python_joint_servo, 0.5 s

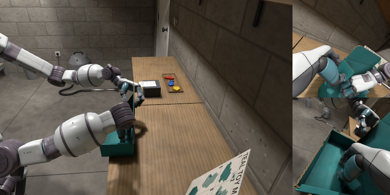R joints 63 21 -22 72 64 -92 -60, 801 -178 883, -3 -2 -100, 19 98 -2, 26, tips 21 35 153, 30 82 154, 6 81 154. L joints 60 21 -36 86 66 -41 47, 849 -56 1013, -1 -91 -42, -100 2 -1, 17, tips 22 -36 151, 30 -72 153, 6 -75 153. Torso joints 501. Base. Camera 835 -928 1568, 8 85 -51, 100 -9 1
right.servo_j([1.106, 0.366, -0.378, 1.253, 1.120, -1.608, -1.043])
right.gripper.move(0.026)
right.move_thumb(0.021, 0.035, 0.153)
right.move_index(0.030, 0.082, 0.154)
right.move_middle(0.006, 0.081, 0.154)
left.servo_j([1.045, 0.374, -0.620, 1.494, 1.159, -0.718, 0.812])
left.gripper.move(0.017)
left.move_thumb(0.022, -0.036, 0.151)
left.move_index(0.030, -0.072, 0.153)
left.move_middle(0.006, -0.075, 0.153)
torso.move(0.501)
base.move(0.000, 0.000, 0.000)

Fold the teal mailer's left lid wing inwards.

right.servo_j([1.108, 0.362, -0.389, 1.232, 1.107, -1.604, -1.048])
right.gripper.move(0.031)
right.move_thumb(0.022, 0.036, 0.153)
right.move_index(0.031, 0.085, 0.156)
right.move_middle(0.005, 0.087, 0.157)
left.servo_j([1.058, 0.364, -0.620, 1.466, 1.171, -0.717, 0.796])
left.gripper.move(0.000)
left.move_thumb(0.022, -0.053, 0.148)
left.move_index(0.029, -0.053, 0.148)
left.move_middle(0.006, -0.063, 0.151)
torso.move(0.500)
